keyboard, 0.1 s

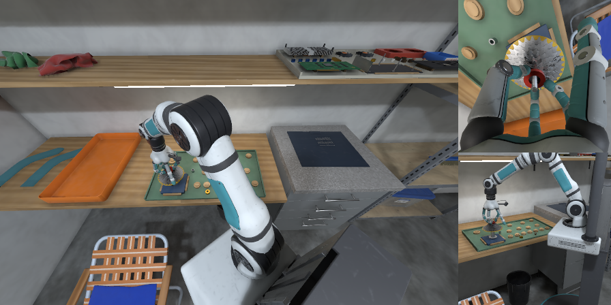R -314 623 501, 0 100 0, -98 0 -20, 36, tips 0 -26 147, 97 -31 142, 15 21 147, -15 21 147, -100 -33 140. Base. Camera 781, 0 71 71, 100 0 0

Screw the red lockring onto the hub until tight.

> f1 e11 x15
